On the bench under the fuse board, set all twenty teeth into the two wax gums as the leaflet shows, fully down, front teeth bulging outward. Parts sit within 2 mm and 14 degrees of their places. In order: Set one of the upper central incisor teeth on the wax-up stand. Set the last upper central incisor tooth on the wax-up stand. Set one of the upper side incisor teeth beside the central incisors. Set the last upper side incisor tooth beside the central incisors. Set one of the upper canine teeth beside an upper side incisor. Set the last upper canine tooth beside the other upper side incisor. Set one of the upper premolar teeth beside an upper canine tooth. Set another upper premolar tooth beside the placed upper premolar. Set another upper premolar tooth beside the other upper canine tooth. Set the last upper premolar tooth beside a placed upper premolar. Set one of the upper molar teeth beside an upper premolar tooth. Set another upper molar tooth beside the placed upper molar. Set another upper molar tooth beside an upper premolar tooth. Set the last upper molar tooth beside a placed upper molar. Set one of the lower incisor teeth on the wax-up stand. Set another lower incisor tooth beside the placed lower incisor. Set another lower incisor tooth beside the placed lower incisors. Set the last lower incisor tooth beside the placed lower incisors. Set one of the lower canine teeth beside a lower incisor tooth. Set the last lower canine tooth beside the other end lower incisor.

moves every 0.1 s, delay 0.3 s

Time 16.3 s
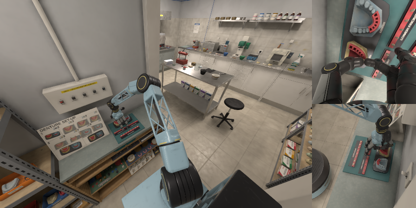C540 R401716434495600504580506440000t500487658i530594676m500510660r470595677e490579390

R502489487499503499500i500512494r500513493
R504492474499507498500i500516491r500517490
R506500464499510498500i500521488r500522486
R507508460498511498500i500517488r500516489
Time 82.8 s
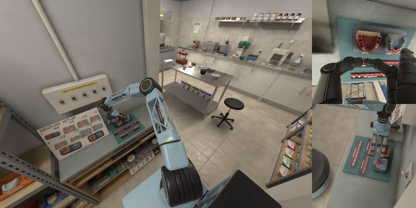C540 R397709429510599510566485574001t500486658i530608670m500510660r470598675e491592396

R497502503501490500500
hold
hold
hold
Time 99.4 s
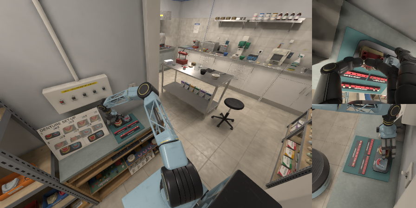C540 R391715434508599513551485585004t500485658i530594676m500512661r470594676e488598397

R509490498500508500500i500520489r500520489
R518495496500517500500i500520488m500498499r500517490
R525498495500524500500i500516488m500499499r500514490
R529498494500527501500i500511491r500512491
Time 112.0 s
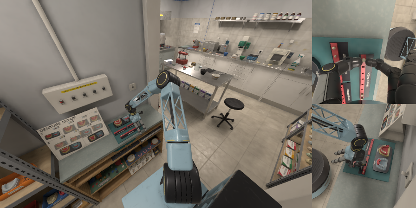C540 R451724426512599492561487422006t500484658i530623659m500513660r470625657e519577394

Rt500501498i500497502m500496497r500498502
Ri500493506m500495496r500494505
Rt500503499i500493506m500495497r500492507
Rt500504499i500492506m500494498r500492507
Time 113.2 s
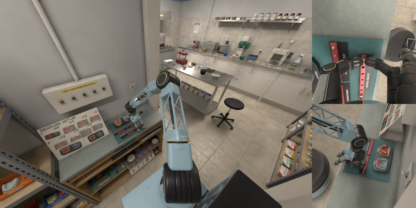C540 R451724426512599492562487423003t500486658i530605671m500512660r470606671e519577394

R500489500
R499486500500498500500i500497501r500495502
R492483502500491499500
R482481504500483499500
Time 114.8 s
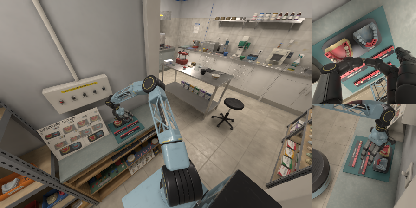C540 R410709440515598514596482523003t500485658i530595676m500512660r470594676e495587395

R489505508502484501500
R495503505502491501500
R498502502501496501500
hold
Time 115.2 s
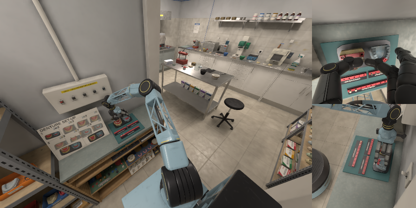C540 R400711445510598520583481553003t500485658i530595676m500512660r470594676e491592396

hold
hold
hold
hold
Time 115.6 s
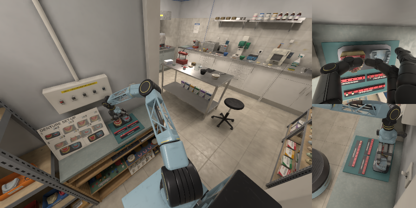C540 R399711446508597521581481556003t500485658i530595676m500512660r470594676e491592396

hold
R499502501
R499505501
R499505501
R500504500
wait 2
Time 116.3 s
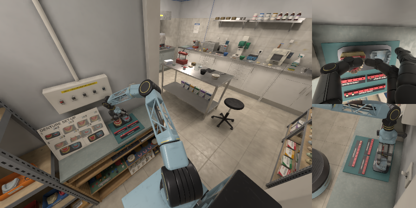C540 R399712446508597521581481556003t500485658i530595676m500512660r470594676e491594396

hold
R501501500
R501502499
R501502499
R500502500
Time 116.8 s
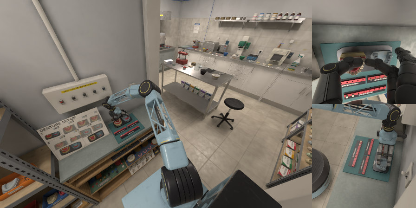C540 R399713446508597521581481556003t500485658i530595676m500512660r470594676e491594396

R500503500
R500503500
hold
hold
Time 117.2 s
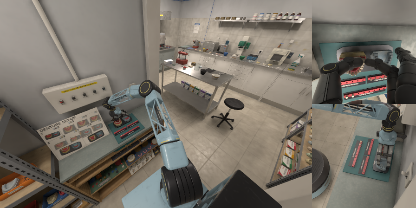C540 R399714446508597521581481556003t500485658i530595676m500512660r470594676e491594396

hold
hold
hold
R500500500500501500500t500502499m500497499
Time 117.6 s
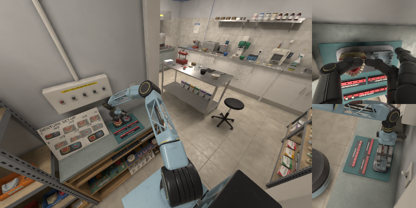C540 R399715446508597521581481556003t500485658i530595676m500511660r470594676e491595396

Rt500500499m500499500
R500500500500501500500t500499500m500501500
hold
Rt500498500m500502500
R500499499m500502500
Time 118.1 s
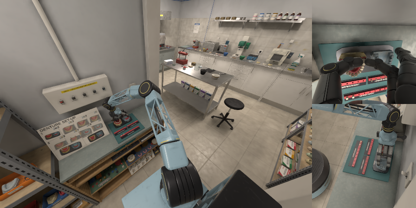C540 R399715446509597521581481555003t500485658i530595676m500512660r470594676e490595396

R500494499t500496500m500504500
R501489498500501500500t500499500i500508496m500501500r500509496
R504490491499509500500t500501500i500516491r500519490
R509495482498517500500i500517491r500520489
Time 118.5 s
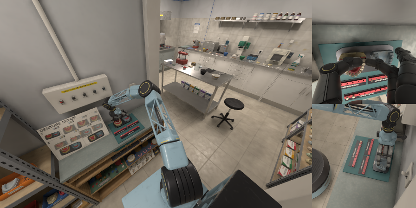C540 R399715446509597521582481555007t500483658i530595676m500514660r470594676e490594396

R512497474498523500500i500516490r500516489
R515498469498527500500i500514490r500512491
R516499467497529500500i500511491r500509492
R516501468497530501500r500507494
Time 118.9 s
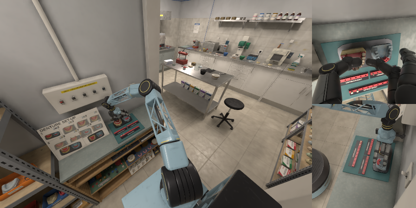C540 R402711441512598518590482540008t500483658i530611668m500514660r470613667e491589395

R516502468497529501500
R516503467497529501500i500502498r500505496
R516504467497529502500
R516505468497529502500r500503497
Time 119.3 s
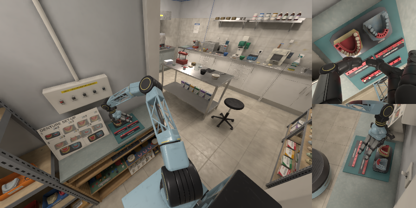C540 R409711426516598509599485499008t500484658i530623658m500514660r470621660e494583393

R517507469497529502500
R516510469498529502500
R513512475498528502500
R509512482498526503500
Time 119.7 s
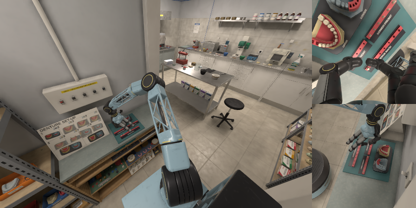C540 R415713412514599499590487458008t500484658i530624657m500514660r470625657e498577391

R505511491499519502500
R502507496499511501500
R500503498499505500500
hold
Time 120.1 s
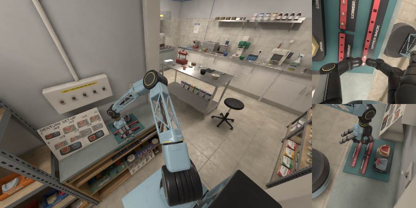C540 R420718403509599493567489426008t500484658i530625657m500514660r470625657e500574390

hold
R500500500
hold
hold
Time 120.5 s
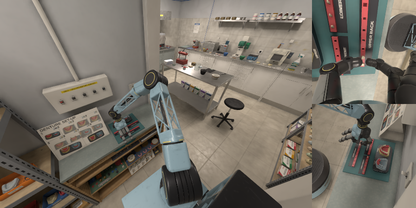C540 R420720402508599491561488422008t500484658i530625657m500514660r470625657e500575391

hold
R500506500
R501512500
R500511500
R500507500t500502500m500498500
R500503500501499501500t500505500m500495500
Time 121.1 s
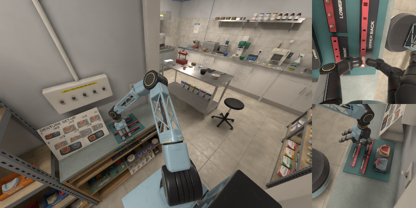C540 R420722402508599491561488422008t500484658i530625657m500514660r470625657e500577391

Rm500495500
R501500500500499500500t500500499m500499499
Rt500501498i500497503m500496497r500497503
Ri500494505m500495496r500493506
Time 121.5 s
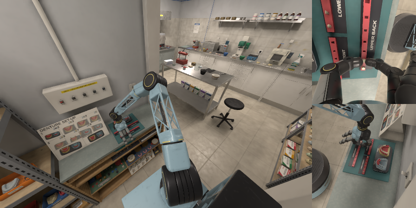C540 R420724402507599492562489422004t500486659i530625657m500513661r470625657e499577392

Rt500503498i500493506r500493506
Ri500492506r500492506
Ri500492506m500496498r500492506
Rt500503499i500492506r500492506
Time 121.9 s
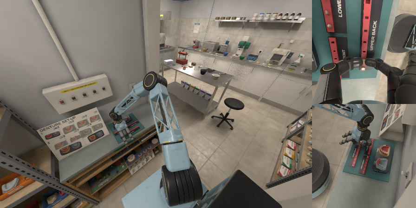C540 R420724402508599492563489423003t500485658i530620661m500512660r470620661e499578392

Ri500492505r500492505
Ri500492505r500494504
hold
Rt500502499m500497499r500497502
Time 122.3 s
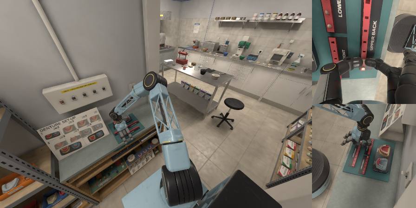C540 R420724402508599492563489423003t500485657i530611668m500512660r470611668e499578392

R500500500500501500500t500501500i500501499m500499500r500500499
Rt500499500i500503498m500501500r500502499
R500500500500501500500
Rt500498500m500501500
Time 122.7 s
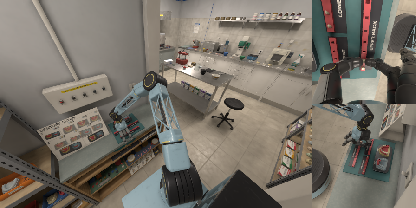C540 R420724402507599492562489423003t500486658i530605671m500512660r470606671e499578392

hold
Rm500501500
R500498499
R500496499i500504497r500503497
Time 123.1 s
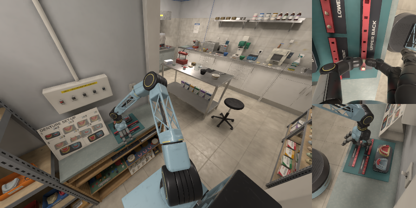C540 R420724402507599491562489422006t500484658i530608669m500513660r470609669e499578392

R500498500i500510494r500509493
R500501500i500511493r500512491
R500502500i500510492r500511492
Rt500502500i500507494m500498500r500508493
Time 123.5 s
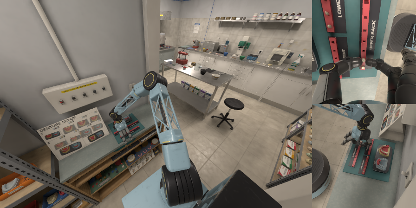C540 R420723402507599492562489422007t500484658i530612666m500514660r470612667e500577392

R500500500500499500500t500505500m500495500
hold
R500500500500499500500t500501500m500495500
Rt500501499m500497498r500500501
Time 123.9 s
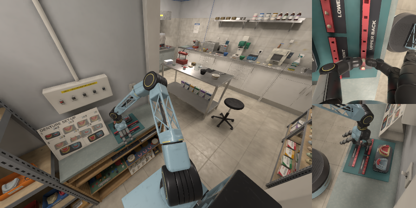C540 R420724402507599491562489422004t500485658i530622660m500512660r470623658e499577392

Rt500502497i500497503m500495496r500497503
Rt500504497i500491507m500495496r500493506
Ri500491508m500494497r500493506
Ri500492506r500492506
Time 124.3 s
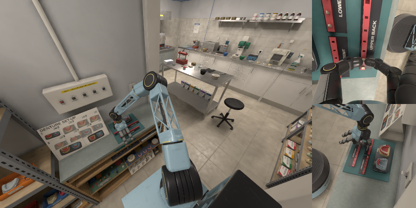C540 R420724402508599492563489423003t500485658i530624658m500511660r470624658e500577392

Ri500492506r500492506
Ri500492505r500492506
Ri500492505r500492505
Ri500492505r500492505
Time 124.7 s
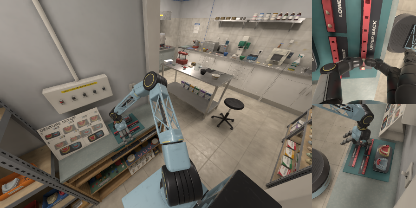C540 R420724402508599492563489423003t500485658i530613666m500511660r470614665e499577392

Ri500492505r500492505
Ri500493504r500492505
Ri500496502r500493504
hold
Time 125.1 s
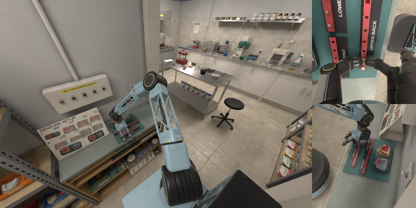C540 R420724402508599492563489423003t500485658i530604672m500511660r470605671e499577392

Ri500498500
R500497500
R500493500i500497501r500498500
R500488500i500497501
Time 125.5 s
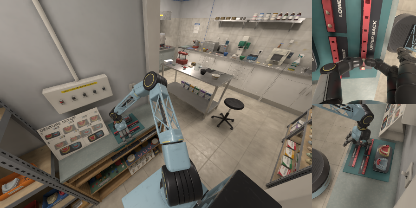C540 R420724402508599492563489423003t500485658i530599675m500511660r470599675e499577392

R500486500500498500500r500498501
R497485504500491500500
R492484508500482499500
R486485514499475499500
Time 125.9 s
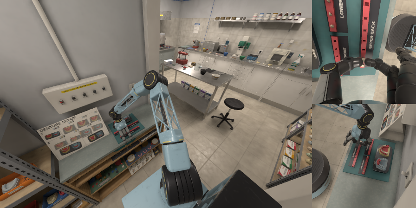C540 R420719402508599492564489424003t500485658i530595676m500511660r470596675e501575391

R482487518499471499500
R481490520500469499500
R479491520500468499500
R479493520500469499500
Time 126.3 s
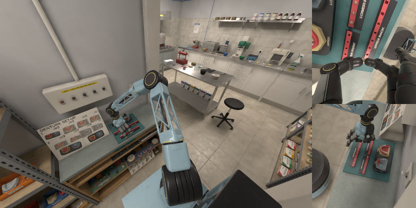C540 R415713408511599494585487450003t500485658i530595676m500511660r470596676e500577392

R479495521500469499500
R480496522501469500500
R479497521501469500500
R479498522501469500500
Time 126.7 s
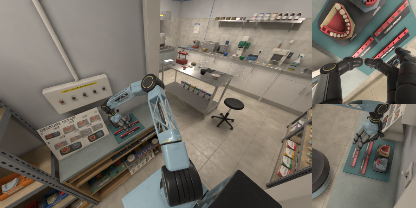C540 R406710417514599499599486494003t500485658i530595676m500511660r470596676e495584394

R479500522501469500500
R480501522501469500500
R481503521502469500500
R485505517502472500500
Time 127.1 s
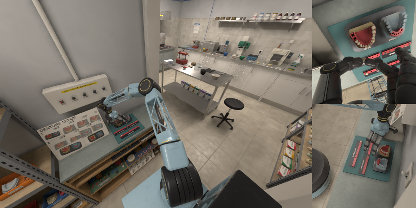C540 R397709426513599506591485540003t500485658i530595676m500511660r470596676e490591395

R489505512501476500500
R493503507501484500500
R497502504501491501500
R499501502501496501500
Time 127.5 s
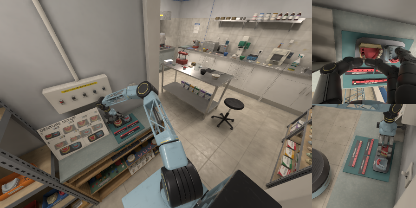C540 R391710434510599512566484573003t500485658i530595676m500511660r470596676e486597396

R500500501
hold
hold
hold
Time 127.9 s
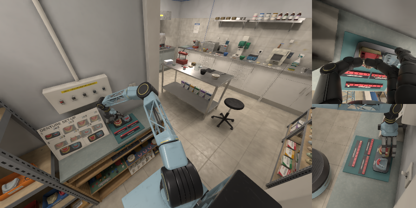C540 R390711435508599514560484578003t500485658i530595676m500511660r470596676e486598396

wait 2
R500503500
R500506500
R500506500
R500504500
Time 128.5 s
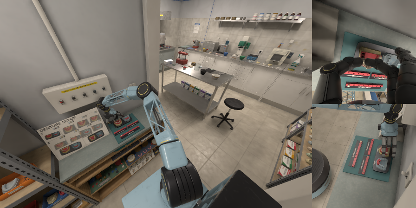C540 R390711435508599514560484578003t500485658i530595676m500511660r470596676e487598396

hold
hold
hold
R500500499
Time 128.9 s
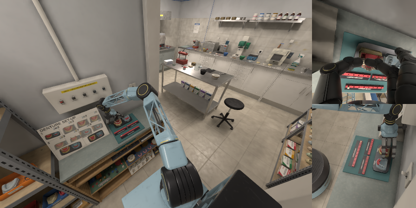C540 R390713435508599514560484578003t500485658i530595676m500511660r470596676e486599396

R500501499
R500502500
R500503500
R500503500
R500503500
hold
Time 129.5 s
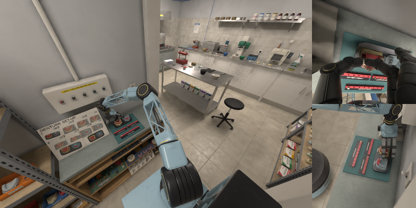C540 R390714435508599514560484578003t500485658i530595676m500511660r470596676e486599396

hold
hold
hold
hold
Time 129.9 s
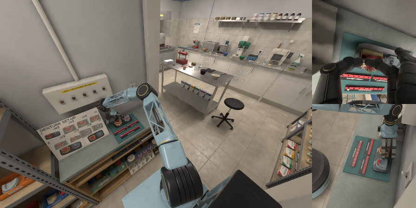C540 R390715435508599514560484578003t500485658i530595676m500511660r470596676e486600396

Rt500502499m500497499
R500500499500501500500t500499500m500499500
Rm500501500
R500501500500501500500
R500501500t500498500m500502500
R500499500t500498500m500502500
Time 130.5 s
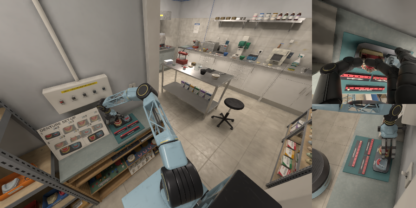C540 R390715435508599514561484578004t500485658i530595676m500512660r470596676e486600396

R500494500t500496500m500505500
R501489499500501500500t500501500i500502499m500501500r500502499
R505490493500509500500t500501500i500514493r500515492
R509494486500518500500i500520489r500520488
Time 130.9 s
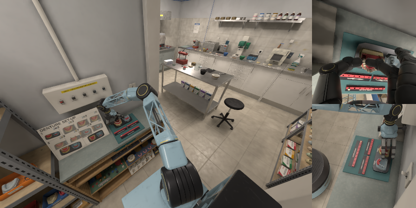C540 R390714435509599514561484577009t500483658i530595676m500514660r470596676e486599396

R513497481500524500500i500517490r500520487
R516498478499528500500i500515489r500515489
R517499476499530501500i500512491r500510492
R517500476500531501500i500509493r500506495
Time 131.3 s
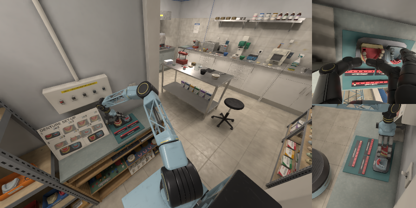C540 R393711430511599512577484561008t500483658i530612667m500514660r470614666e487594395

R517501476500531500500r500503497
R517502476499530500500i500501499
R518503477499530500500i500502498
R517503477500530500500r500504497
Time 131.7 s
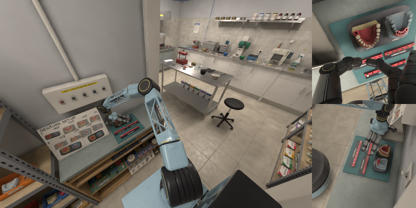C540 R400711419514599506597485520008t500483658i530623659m500514660r470623658e491588394

R517504476500530500500
R517505476499530500500i500503497r500503497
R517507478499530501500
R515509479500530501500
